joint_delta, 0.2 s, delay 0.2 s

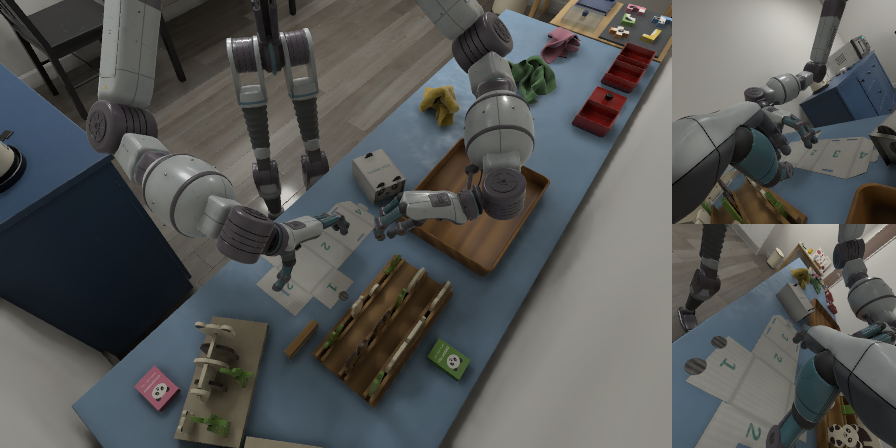R joints 55 24 -46 82 81 -83 -92, 666 -18 834, 19 15 -97, -57 82 2, 119, tips 21 -44 130, 30 160 130, 6 160 131. L joints 54 42 -46 76 126 -73 -88, 667 161 899, -5 -56 -83, 7 83 -56, 13, tips 22 -42 153, 30 -75 154, 6 -75 154. Torso joints 534. Base. Camera 1099 -62 1631, -54 13 -83, 23 97 0

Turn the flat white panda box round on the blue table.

R489493491476487515473500t500500499i500501500m500500500 L500500500501499501501501t500500500i500499500m500500500 B500500500
